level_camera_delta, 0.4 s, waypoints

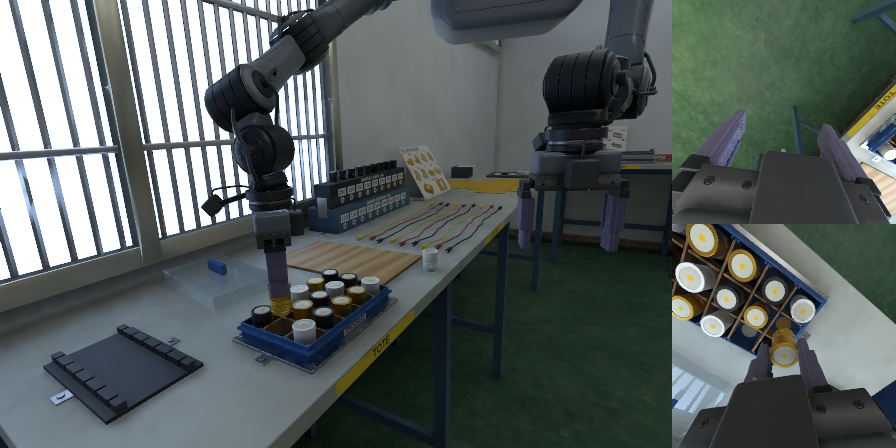R -103 223 543, 0 100 0, 17 0 -99, 34. L 313 162 496, 0 100 0, -96 0 27, 94. Base. Camera 332, -1 24 97, 100 6 0

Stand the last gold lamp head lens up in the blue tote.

R500521501500500500466 L500500500 B500500500
